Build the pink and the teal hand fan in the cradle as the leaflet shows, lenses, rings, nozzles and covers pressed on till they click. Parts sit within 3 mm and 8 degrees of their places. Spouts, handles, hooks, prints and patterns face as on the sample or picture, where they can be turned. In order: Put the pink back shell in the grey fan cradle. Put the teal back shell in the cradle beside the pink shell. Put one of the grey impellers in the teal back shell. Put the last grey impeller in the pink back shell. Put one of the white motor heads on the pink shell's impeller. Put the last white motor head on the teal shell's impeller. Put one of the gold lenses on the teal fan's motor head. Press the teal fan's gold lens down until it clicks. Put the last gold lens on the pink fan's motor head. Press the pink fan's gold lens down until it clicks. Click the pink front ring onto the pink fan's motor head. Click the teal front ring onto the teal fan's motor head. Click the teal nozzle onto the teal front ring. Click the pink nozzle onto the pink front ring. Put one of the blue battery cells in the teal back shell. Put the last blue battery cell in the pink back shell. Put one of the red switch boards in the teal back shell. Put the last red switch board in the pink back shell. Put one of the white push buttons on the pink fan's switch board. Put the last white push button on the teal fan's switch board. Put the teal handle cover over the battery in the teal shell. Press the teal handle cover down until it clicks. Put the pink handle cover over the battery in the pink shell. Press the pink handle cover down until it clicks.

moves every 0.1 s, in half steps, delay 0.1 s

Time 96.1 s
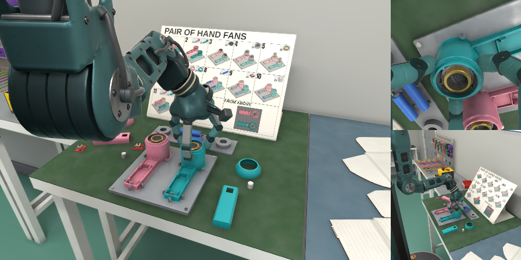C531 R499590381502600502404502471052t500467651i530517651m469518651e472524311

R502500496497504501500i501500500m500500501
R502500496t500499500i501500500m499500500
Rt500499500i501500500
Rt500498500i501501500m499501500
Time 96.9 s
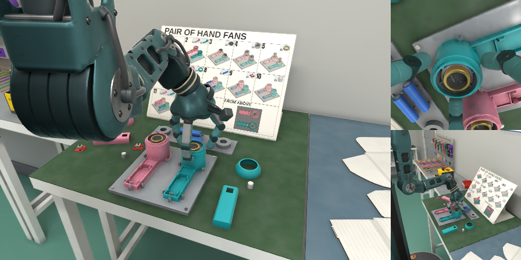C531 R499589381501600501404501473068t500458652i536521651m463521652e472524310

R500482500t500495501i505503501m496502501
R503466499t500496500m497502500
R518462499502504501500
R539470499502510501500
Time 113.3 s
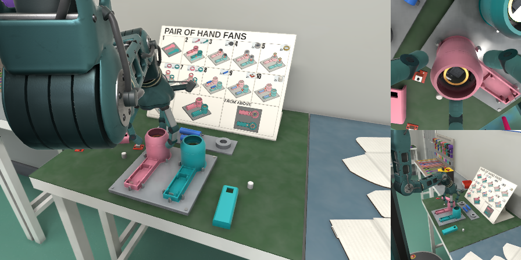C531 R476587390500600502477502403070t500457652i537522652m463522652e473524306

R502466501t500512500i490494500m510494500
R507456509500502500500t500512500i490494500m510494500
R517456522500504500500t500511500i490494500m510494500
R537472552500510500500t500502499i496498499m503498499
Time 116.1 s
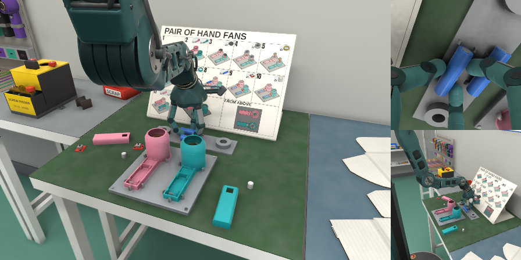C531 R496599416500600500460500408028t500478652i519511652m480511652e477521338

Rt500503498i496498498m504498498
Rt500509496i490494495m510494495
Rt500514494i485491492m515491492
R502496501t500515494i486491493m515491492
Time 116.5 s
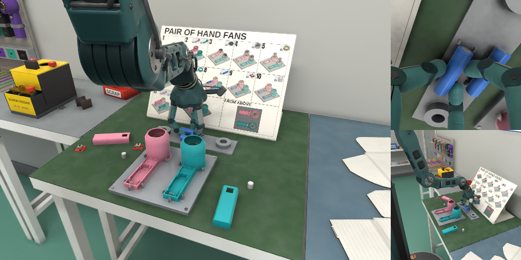C531 R496599416500600500460500408022t500479652i516509651m483510652e477521338

R501482498500504500500i488493494m513492493
R496464490499510502500t500514494i488493493m512493493
R482442465499532502500
R471424438497556501500
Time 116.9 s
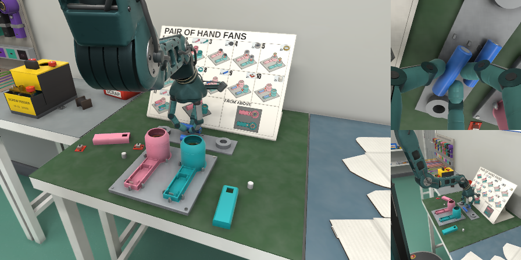C531 R495594414500600500454500411017t500478653i512507650m488507650e476522335

R465424416497570501500
R464434403499576502500
R468454394499578502500
R475476388499580502500
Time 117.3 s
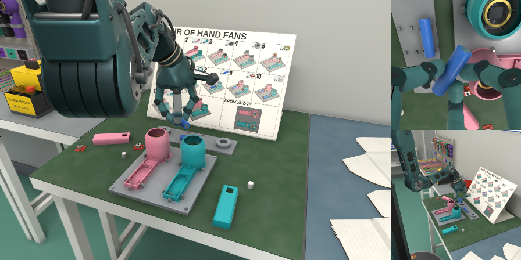C531 R488578395498600501416499446016t500478653i511507649m488507649e473524321

R485504388497578501500
R495526390497578501500
R511544401496576498500
R523554417496570498500
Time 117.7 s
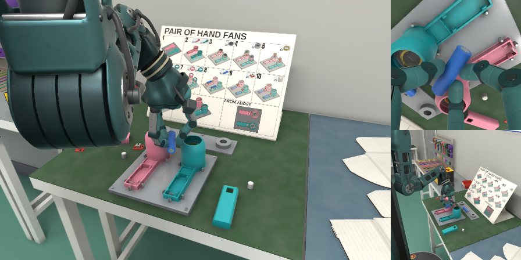C531 R485580371498600502400498503016t500478653i511507649m489507649e473524306

R523550444496552498500
R515540469497530497500
R506522490499514497500
hold
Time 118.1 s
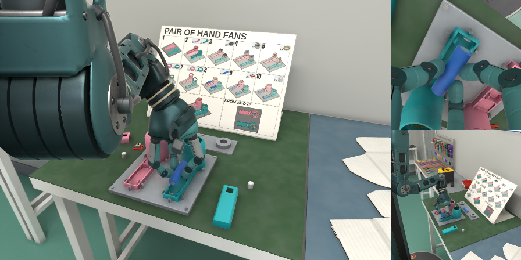C531 R489590360500600500407500536016t500478653i511507649m489507649e473523301

R500500500
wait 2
R496506500497498501500
R493514501495498502500
R495516502
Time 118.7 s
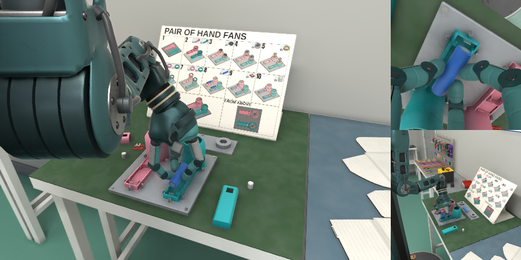C531 R489591360500600500407500537016t500478653i511507649m489507649e473523301

R497516501
R500514500
R501510498
R501506498
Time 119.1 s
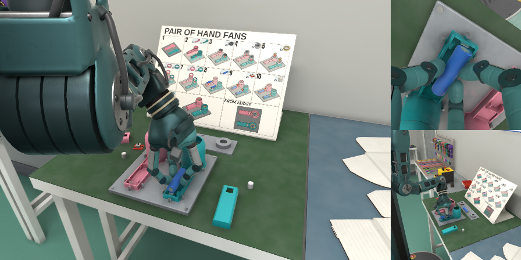C531 R488595360499600498407500536016t500478653i511507649m489507649e473524303

R500504500
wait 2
R500500500t500514494i492495496m507496496
Rt500508496i499499499m501499499
Rt500502499i506503503m494504503
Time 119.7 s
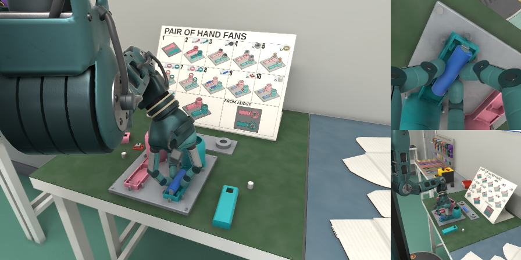C531 R488595360500600498407500536016t500478653i511507649m489507649e473524303

Rt500499499i509505503m492505503
R500498500i509505503m491505503
Ri508504502m493504502
R500498500i503502501m497502501
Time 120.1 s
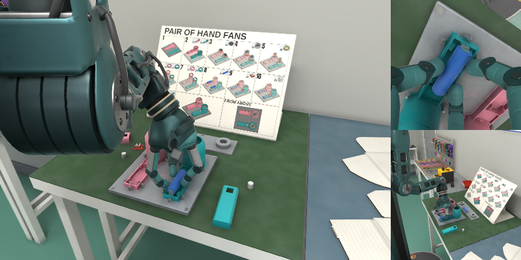C531 R488595360499600498407500536029t500476652i520511652m481511652e473524303

R500490500t500501500i500500501m500500501
R503480499i499499500m501499500
R518478492
R531480487
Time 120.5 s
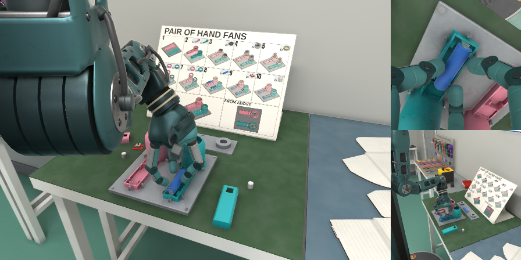C531 R489592360499600498407500536031t500477652i521512653m479512653e473523302

R523494490
R508510497
R500516500
R499518502
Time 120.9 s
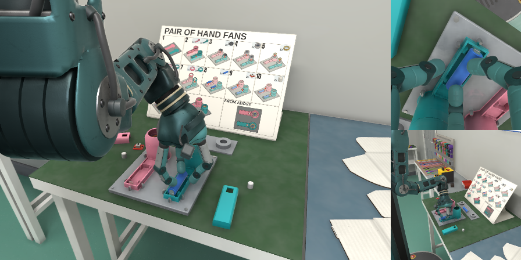C531 R493592358499600498407500536030t500477652i520512653m480512652e471523301

R500522500
R500522500
R499522497
Rm498501502
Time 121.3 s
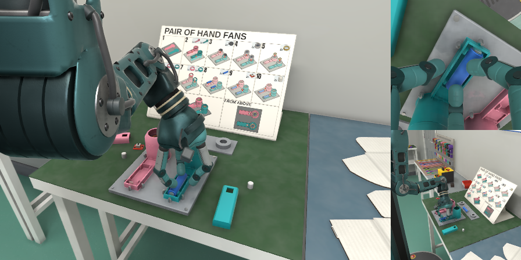C531 R493593359499600499407500536029t500477652i520511651m481511651e471523301

hold
Rm497502503
R501518498t500499500i502501502m496502503
R501508498m495503503
R498494499i503502503m495503504
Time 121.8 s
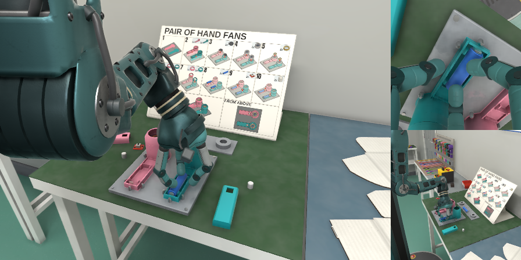C531 R493593359499600499407499536029t500477652i520511651m481511651e471523301

R497476503m494503503
R497456514503500499500i501501501
R491436544510504497500i499500499m501500499
R490426576512510496500m502499498
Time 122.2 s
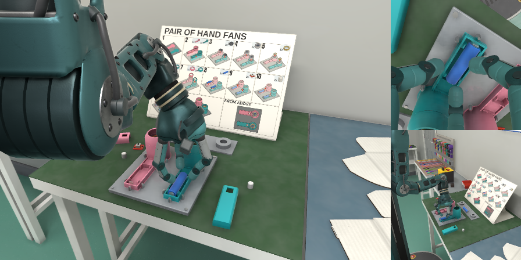C531 R492588360499600499407499536035t500476652i522513654m476514654e472523301

R502444607512514498500m503499499
R518472624509518499500
R529506629506522502500
R532528623503528503500
